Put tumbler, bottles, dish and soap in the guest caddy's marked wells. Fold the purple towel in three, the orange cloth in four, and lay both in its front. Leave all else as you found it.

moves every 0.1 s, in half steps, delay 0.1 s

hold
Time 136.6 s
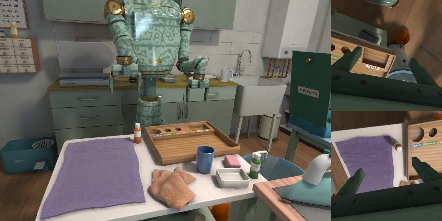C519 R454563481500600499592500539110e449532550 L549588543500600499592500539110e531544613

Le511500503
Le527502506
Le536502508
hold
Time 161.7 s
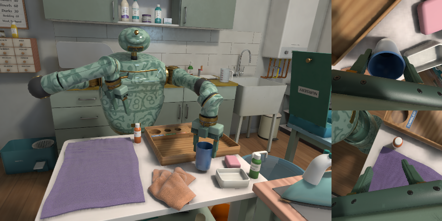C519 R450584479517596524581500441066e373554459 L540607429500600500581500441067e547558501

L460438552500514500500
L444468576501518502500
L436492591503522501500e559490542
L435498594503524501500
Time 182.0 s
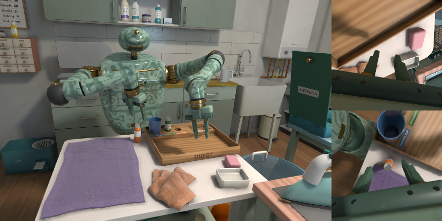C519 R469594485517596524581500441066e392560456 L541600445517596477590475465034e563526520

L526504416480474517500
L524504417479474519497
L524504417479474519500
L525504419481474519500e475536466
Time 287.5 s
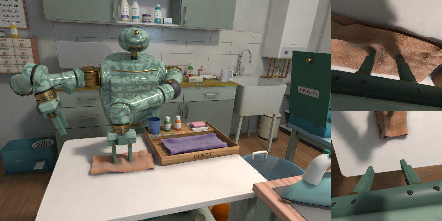C519 R406588429528595509532500405060e344557476 L458624435505599483596500528040e508560493

L500504500500500500490
L501506502500500500490
L501504502500500500490
L501504502500500500490
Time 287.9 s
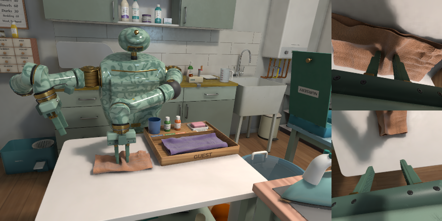C519 R406588429528595509532500405060e344557476 L458624435504599483596500528028e508560493

L500506500500500500490
L500506500500500500490
L500506500500500500493
L500506500500500500493
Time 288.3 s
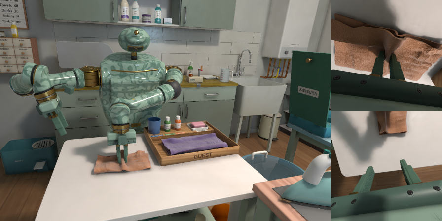C519 R406588429528595509532500405060e344557476 L458624435504599483596500528013e508560493

L500506500500500500494
L500506500500500500494
L500506500500500500494
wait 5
L500490500
L500472500
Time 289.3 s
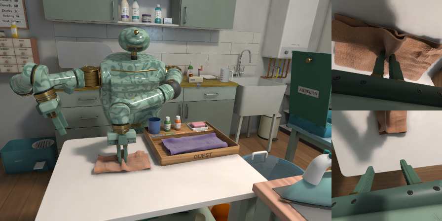C519 R406588429528595509532500405060e344557476 L458624435505599484596500528012e508560493

L500448500
L501428502
L501412502
L501402502
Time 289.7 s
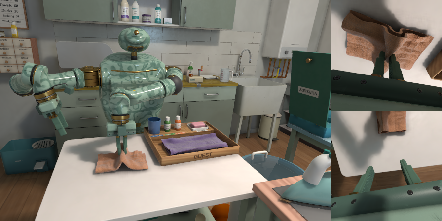C519 R406588429528595509532500405060e344557476 L458612435504598483596500528011e509554493

L507402508e506434506
L518406517e524436509
L537420532501500502500
L556438545501498502500
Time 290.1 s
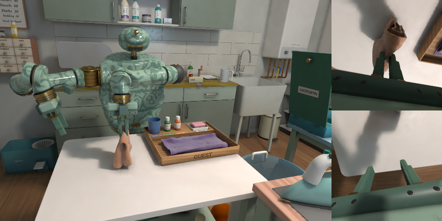C519 R406588429528595509532500405060e344557476 L461592438504598483596501528011e512542494

L569460554501496504500
L574476561
L577486564501498504500
L579490563499498504500
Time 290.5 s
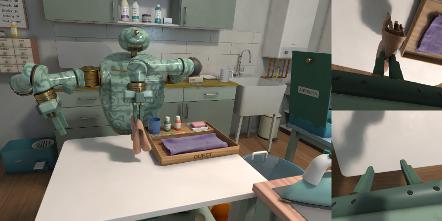C519 R406588429528595509532500405060e344557476 L473585447503598482596503529011e531533498

L581500558500498506500
L583512551500498508500
L584528541499498511500
L585538532498500513500
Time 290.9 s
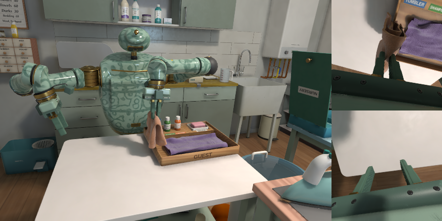C519 R406588429528595509532500405060e344557476 L492585460497598481595509530011e552533508

L585542530495500516500
L582542529493500519500
L582540529493500523500
L580540527493500525500
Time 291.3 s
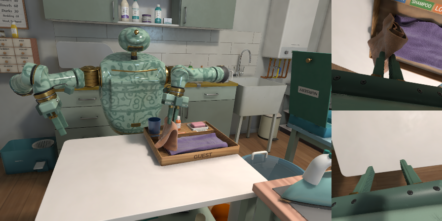C519 R406588429528595509532500405060e344557476 L508593465487596477593520530011e572544522

L580544527493500525500
L577546526491500526500
L577546526490498528500
L577544526490498528500
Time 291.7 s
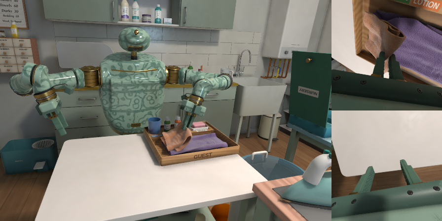C519 R406588429528595509532500405060e344557476 L526603471466590471587541528011e585557544

L578542528490500528500
L577540526491500526500
L572534523491500519500
L564526522494500514500
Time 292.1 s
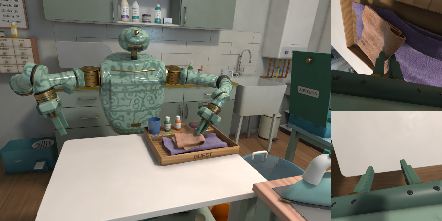C519 R406588429528595509532500405060e344557476 L541611476451580466577558526011e589563564

L548516519
L533512513
L519506507500502500500
hold
